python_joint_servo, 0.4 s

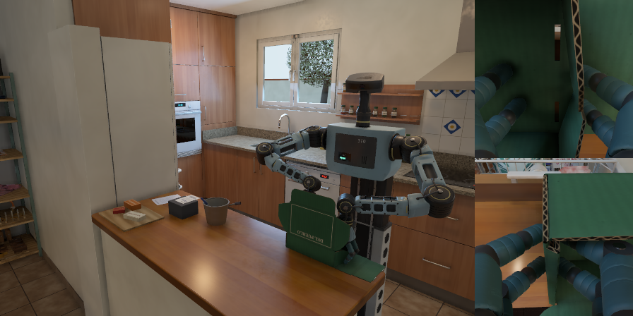R joints 72 39 -108 126 35 -75 8, 388 -86 980, 42 5 -91, -4 100 4, 2, tips 18 -12 128, 19 6 128, -19 6 127, -19 -12 129. L joints 53 39 -79 105 59 -84 -25, 410 125 956, 0 -1 -100, 0 100 -1, 54, tips 19 25 129, 19 -45 131, -19 -36 130, -19 29 129. Torso joints 863. Base. Camera 1491 662 1627, -67 -70 -23, -72 69 -1
right.servo_j([1.251, 0.686, -1.889, 2.192, 0.603, -1.307, 0.134])
right.gripper.move(0.002)
right.move_thumb(0.018, -0.012, 0.128)
right.move_index(0.019, 0.006, 0.128)
right.move_middle(-0.019, 0.006, 0.127)
right.move_ring(-0.019, -0.012, 0.129)
left.servo_j([0.927, 0.685, -1.377, 1.835, 1.038, -1.471, -0.443])
left.gripper.move(0.054)
left.move_thumb(0.019, 0.025, 0.129)
left.move_index(0.019, -0.045, 0.131)
left.move_middle(-0.019, -0.036, 0.130)
left.move_ring(-0.019, 0.029, 0.129)
torso.move(0.863)
base.move(0.000, 0.000, 0.000)

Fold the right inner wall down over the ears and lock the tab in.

right.servo_j([1.243, 0.691, -1.898, 2.184, 0.597, -1.301, 0.134])
right.gripper.move(0.000)
right.move_thumb(0.018, 0.009, 0.117)
right.move_index(0.019, -0.023, 0.106)
right.move_middle(-0.019, -0.023, 0.106)
right.move_ring(-0.019, 0.020, 0.107)
left.servo_j([1.010, 0.711, -1.303, 1.943, 1.140, -1.613, -0.400])
left.gripper.move(0.059)
left.move_thumb(0.018, 0.031, 0.132)
left.move_index(0.019, -0.043, 0.131)
left.move_middle(-0.019, -0.032, 0.132)
left.move_ring(-0.019, 0.037, 0.131)
torso.move(0.862)
